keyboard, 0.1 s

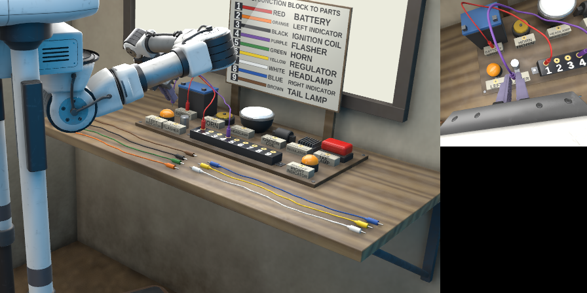R -115 604 1969, 39 80 46, 76 0 -65, 10. Base. Camera 727, 2 36 93, 100 -5 0

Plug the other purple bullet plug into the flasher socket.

> d3 f10 w1 x10
